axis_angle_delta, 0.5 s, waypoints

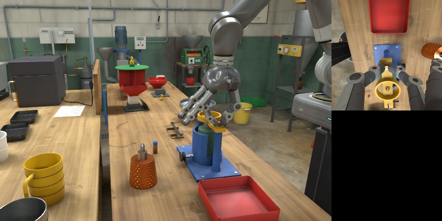R 525 -33 200, 0 0 -100, 97 -25 0, 7, tips 0 -17 176, 30 118 163, 0 14 178, -30 120 161. Camera 982 648 486, -35 -89 -30, -93 37 0

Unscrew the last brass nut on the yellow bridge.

position: 0.0 0.0 -0.1; rotation: 0.00 0.00 1.00 59.4; gripper: 0.0; thumb: 0.0 1.1 -0.4; index: 0.0 -1.3 0.9; middle: 0.0 -1.6 -0.7; ring: 0.0 -1.5 1.0
